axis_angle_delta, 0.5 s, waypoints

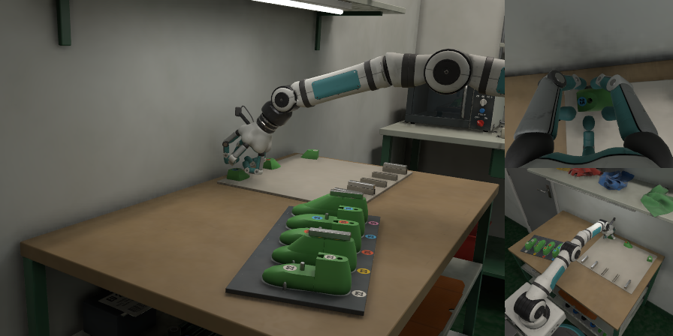R 954 119 47, 60 8 -79, -68 -46 -57, 34, tips 0 -20 143, 17 -6 147, 16 22 109, -16 22 108, -26 -9 108. Base. Camera 136 1314 385, 52 -82 -23, -84 -54 3

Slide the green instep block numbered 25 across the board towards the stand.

position: 0.0 0.0 -1.8; rotation: 0.13 -0.51 -0.85 0.2; gripper: 3.4; thumb: 0.0 0.0 0.0; index: -0.1 0.0 -0.1; middle: 0.0 0.0 0.0; ring: 0.0 0.0 0.0; little: 0.0 0.0 0.1
base: 0.0 0.0 0.0
